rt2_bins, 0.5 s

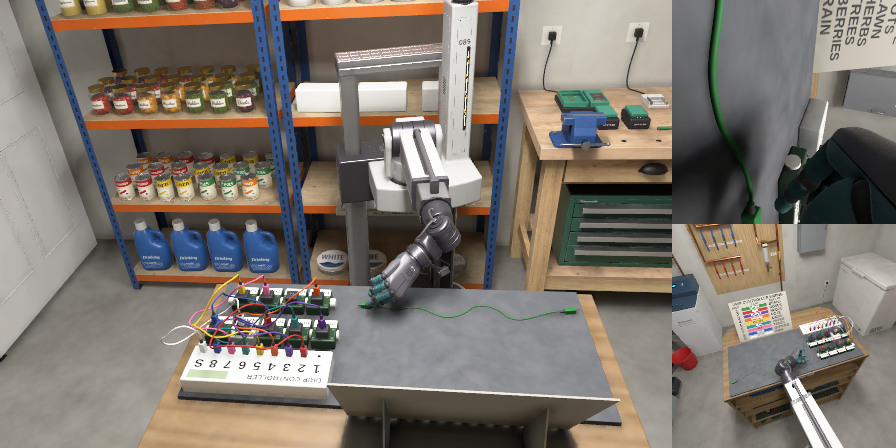R 646 -220 44, -27 -77 -57, 94 -33 0, 6, tips 15 30 122, 15 65 123, 6 37 87, -9 32 78, -18 32 70. Base. Camera 1678 -334 925, -84 4 -54, 9 99 -7

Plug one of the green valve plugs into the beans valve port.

0 127 123 113 129 129 123 236 128 128 128 128 128 128 128 128 128 128 128 128 128 128 128 128 128 128
